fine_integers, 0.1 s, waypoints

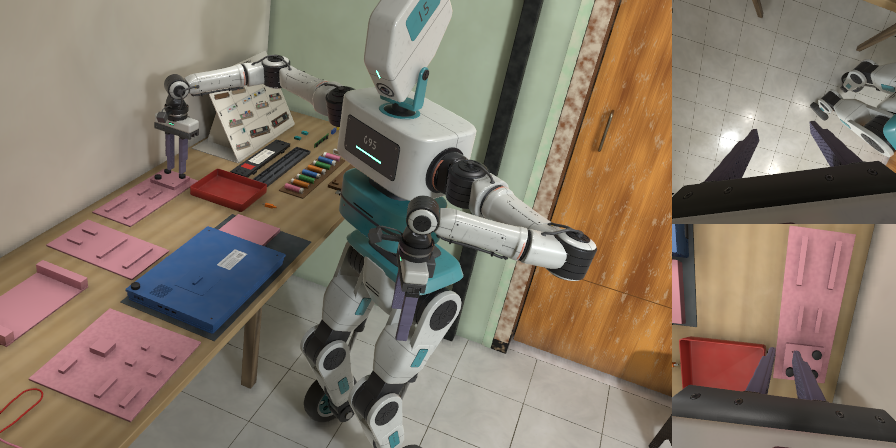R 366 -623 85, 0 0 -100, 47 -88 0, 32. L 304 355 175, 0 -1 -100, -57 -82 1, 94. Base. Camera 1185 1168 1094, -55 -66 -51, -81 58 12
36578,-62313,8475,-30430,-7652,-66,3172,30394,35524,17485,29867,-9415,121,9414,0,0,0

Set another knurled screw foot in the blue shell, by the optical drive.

33462,-65993,8110,-28287,-13614,-48,3172,30442,35490,17473,29859,-9433,61,9414,0,6,2
